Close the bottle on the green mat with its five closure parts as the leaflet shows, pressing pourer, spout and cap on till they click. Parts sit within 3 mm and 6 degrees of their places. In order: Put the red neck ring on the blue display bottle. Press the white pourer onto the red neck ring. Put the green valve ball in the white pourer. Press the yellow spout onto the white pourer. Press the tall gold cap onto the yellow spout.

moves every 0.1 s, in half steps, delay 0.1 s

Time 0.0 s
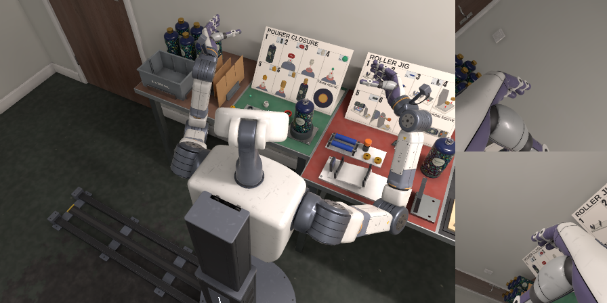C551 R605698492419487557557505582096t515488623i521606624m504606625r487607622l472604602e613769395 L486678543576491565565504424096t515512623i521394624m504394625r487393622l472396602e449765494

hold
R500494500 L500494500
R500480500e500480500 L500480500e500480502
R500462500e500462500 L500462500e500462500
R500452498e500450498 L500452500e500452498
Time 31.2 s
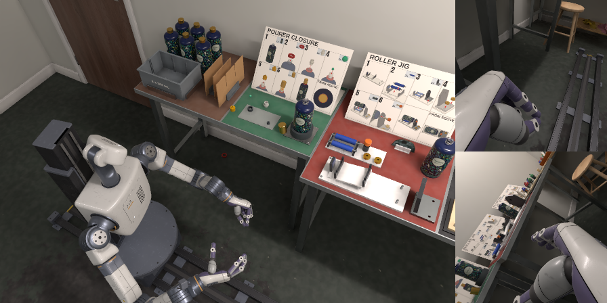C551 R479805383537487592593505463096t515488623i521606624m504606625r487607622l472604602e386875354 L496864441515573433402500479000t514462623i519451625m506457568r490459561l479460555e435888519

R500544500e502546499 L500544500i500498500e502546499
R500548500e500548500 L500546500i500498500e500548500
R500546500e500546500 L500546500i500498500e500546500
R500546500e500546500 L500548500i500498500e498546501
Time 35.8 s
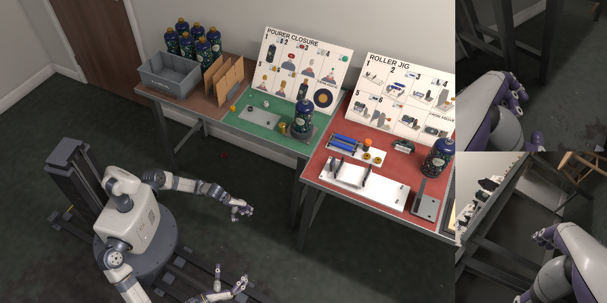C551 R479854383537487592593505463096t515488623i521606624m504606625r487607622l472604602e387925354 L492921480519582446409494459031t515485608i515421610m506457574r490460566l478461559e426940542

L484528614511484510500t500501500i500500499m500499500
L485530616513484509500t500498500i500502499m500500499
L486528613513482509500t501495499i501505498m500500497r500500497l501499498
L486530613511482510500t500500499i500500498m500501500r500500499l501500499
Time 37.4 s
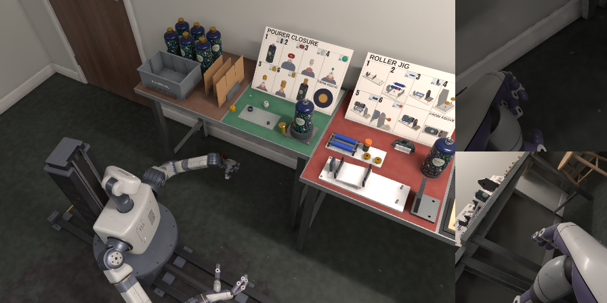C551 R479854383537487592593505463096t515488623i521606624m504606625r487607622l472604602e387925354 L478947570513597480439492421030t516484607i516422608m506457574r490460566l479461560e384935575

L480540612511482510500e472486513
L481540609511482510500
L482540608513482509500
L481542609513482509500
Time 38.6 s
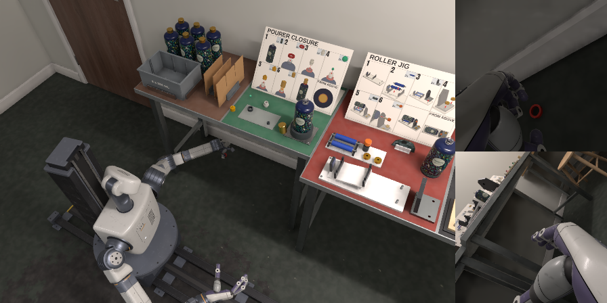C551 R479854383537487592593505463096t515488623i521606624m504606625r487607622l472604602e387925354 L466972631500600499465499406030t516484607i516422608m506457574r490460566l479461560e378929581

hold
hold
hold
L497524514
L492548529
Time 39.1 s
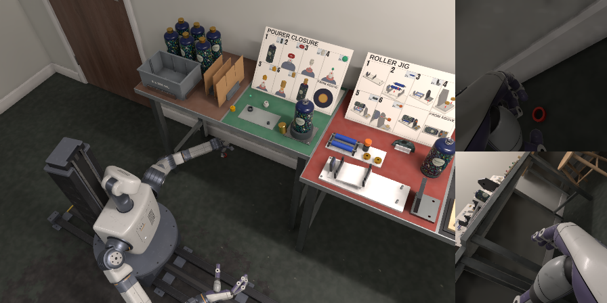C551 R479854383537487592593505463096t515488623i521606624m504606625r487607622l472604602e387925354 L465973634500600500465500406030t516484607i516422608m506457574r490460566l479461560e378929581

L489568542
L488568545
L487568548
L486566546
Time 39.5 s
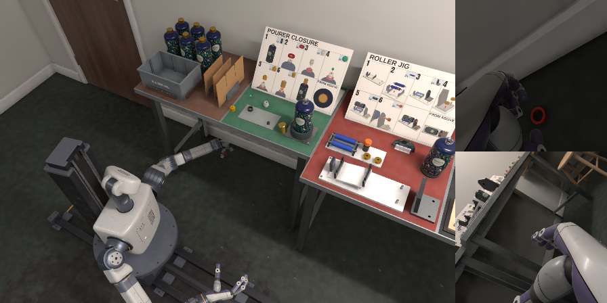C551 R479854383537487592593505463096t515488623i521606624m504606625r487607622l472604602e387925354 L463984641500600500465500406030t516484607i516422608m506457574r490460566l479461560e380930580

L488560538
L493556526
L495546515
L497536507
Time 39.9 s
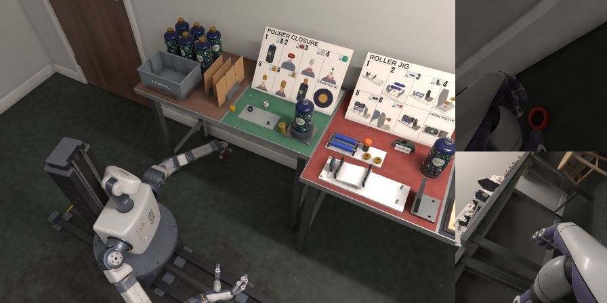C551 R479854383537487592593505463096t515488623i521606624m504606625r487607622l472604602e387925354 L461996648500600500465500406030t516484607i516422608m506457574r490460566l479461560e385931579

L499518503
hold
L500500500
hold
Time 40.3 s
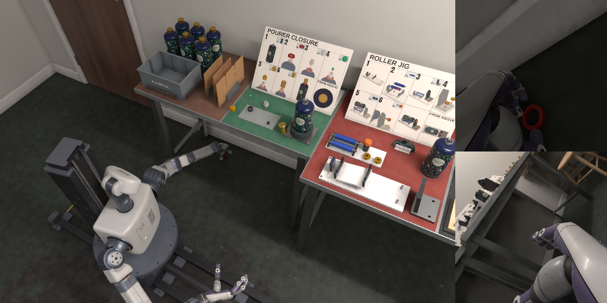C551 R479854383537487592593505463096t515488623i521606624m504606625r487607622l472604602e387925354 L461999649500600500465500406030t516484607i516422608m506457574r490460566l479461560e387931578

hold
L498508501
L498514501
L498520501
L500516500
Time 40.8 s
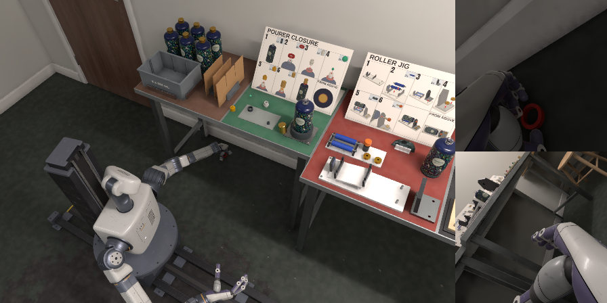C551 R479854383537487592593505463096t515488623i521606624m504606625r487607622l472604602e387925354 L461999649500600500465500406030t516484607i516422608m506457574r490460566l479461560e387932578

L497512499
L499508498
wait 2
Lt501495499i501505500
L497506499
L497504499
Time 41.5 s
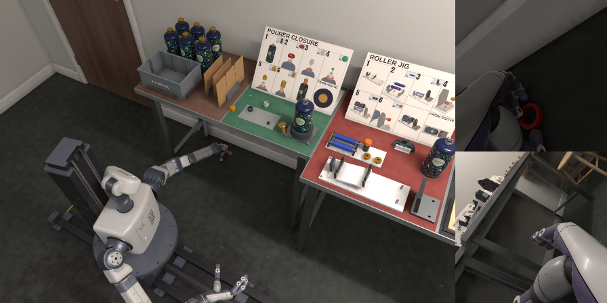C551 R479854383537487592593505463096t515488623i521606624m504606625r487607622l472604602e387925354 L461999649500600500465500406029t516484607i516422607m506457574r490460566l479461560e388932578

Lt500497500i500505500
Lt500498500i500505500
Lt500498500
Lt500500501i500502501
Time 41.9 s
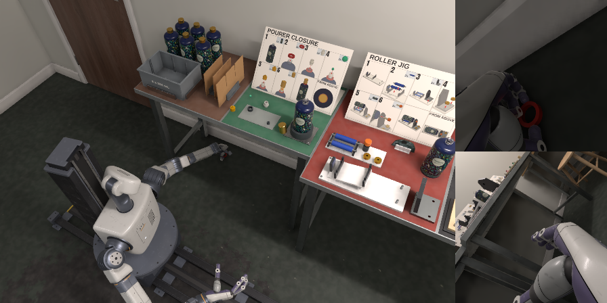C551 R479854383537487592593505463096t515488623i521606624m504606625r487607622l472604602e387925354 L460999649500600500465500406021t516478606i517428607m506457574r490460566l479461560e388932578

Lt500501500i500501500r500500499
Lt500499499i500503499m500500497r500500497l500500497
Lt500498499l501500497
Lt500496499i500504499m500500497r500500497
Lm500500497r500500497l501499497
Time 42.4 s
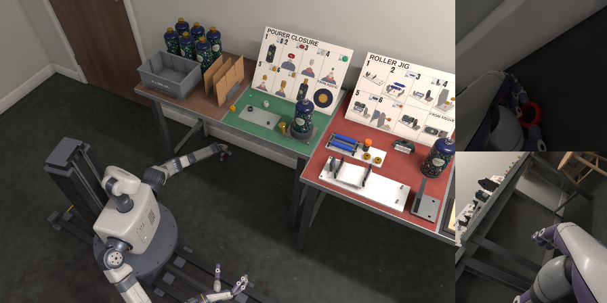C551 R479854383537487592593505463096t515488623i521606624m504606625r487607622l472604602e387925354 L460999649500600500465500406020t517478606i517430607m506457571r491460563l479461557e388932578

Lm500500497
Lm500500497r500500497l500500498
Li500504500m500500497l500500498
Lm500500497r499499498l500499498
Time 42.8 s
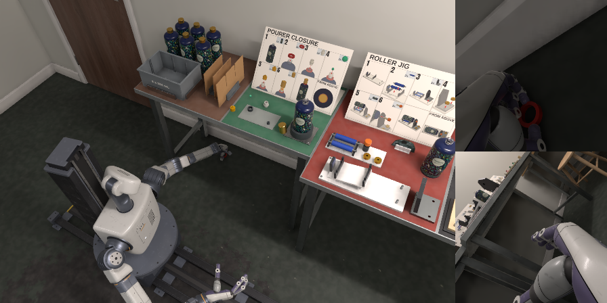C551 R479854383537487592593505463096t515488623i521606624m504606625r487607622l472604602e387925354 L460999649500600500465500406019t517477606i517430607m506456568r491460560l479460554e388932578

L500494500
L500488500m500499498l500499499
L500482500i501505499r500499499
L501480502
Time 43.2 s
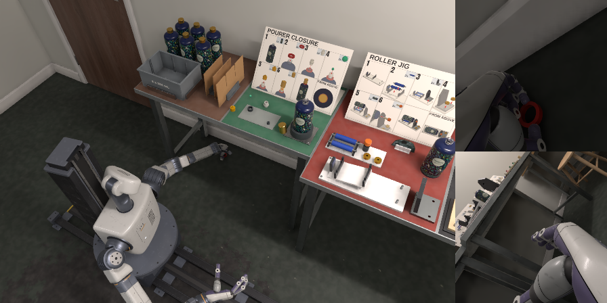C551 R479854383537487592593505463096t515488623i521606624m504606625r487607622l472604602e387925354 L460999649500600500465500406019t517477606i517430608m506456565r490459558l479459553e387932578

L502486499
hold
hold
hold
L504476491
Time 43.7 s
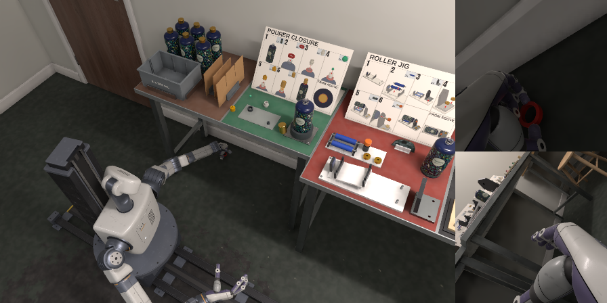C551 R479854383537487592593505463096t515488623i521606624m504606625r487607622l472604602e387925354 L460999649500600500465500406019t517477606i517430608m506455564r490459558l479459552e386931578

L508452479
L512430459499504498500
L517426440495508496500
L521426423492510495500
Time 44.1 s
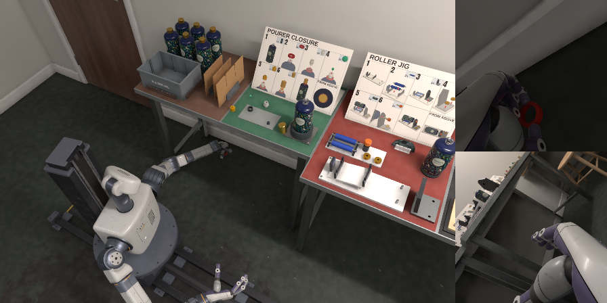C551 R479854383537487592593505463096t515488623i521606624m504606625r487607622l472604602e387925354 L462992645501600500464500407019t517477606i517430608m506455564r490459558l479459552e382931579

L524430414491512494500
L527438408490514492500
L528440405490514492500e479504497
L526448401489514493500
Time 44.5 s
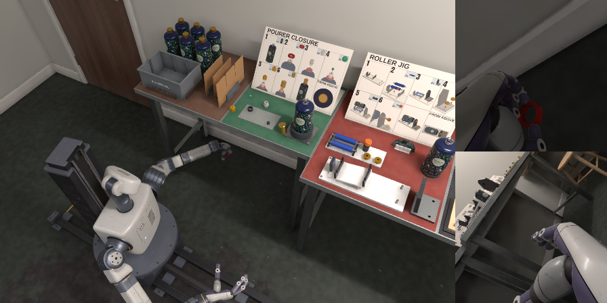C551 R479854383537487592593505463096t515488623i521606624m504606625r487607622l472604602e387925354 L466978629505600495457498410019t517477606i517430608m506455564r490459558l479459552e376932578

L526450399489514493500
L527452396489516493500
L527454396490516492500
L525458397490514492500
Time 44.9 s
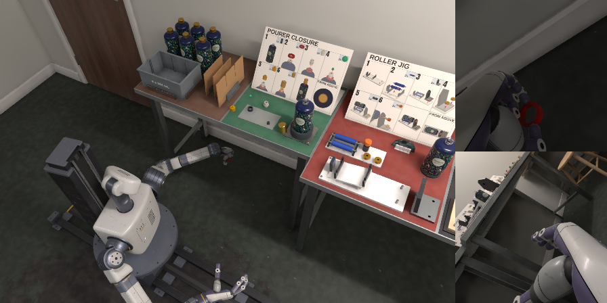C551 R479854383537487592593505463096t515488623i521606624m504606625r487607622l472604602e387925354 L472968609509599489449495414019t517477606i517430608m506455564r490459558l479459552e374934577

L526460394490514492500e512508493
L527462396490514492500e516506495
L527462396490514492500e520506494
L526464394489514493500
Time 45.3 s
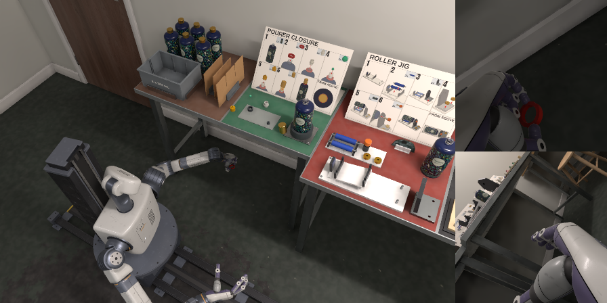C551 R479854383537487592593505463096t515488623i521606624m504606625r487607622l472604602e387925354 L477960589513597482441493420019t517477606i517430608m506455564r490459558l479459552e375936575

L523466394489514493500
L523466394490514492500
L522468392490514492500
L522468392490514492500
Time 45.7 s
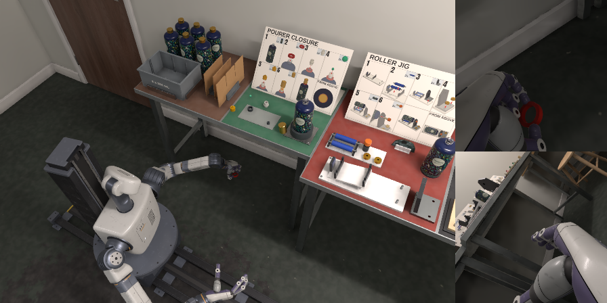C551 R479854383537487592593505463096t515488623i521606624m504606625r487607622l472604602e387925354 L482953568517595474433492426019t517477606i517430608m506455564r490459558l479459552e381938573

L523470389490514492500e541508486
L520470393490514492500
L520472393490514492500
L519472391490514492500
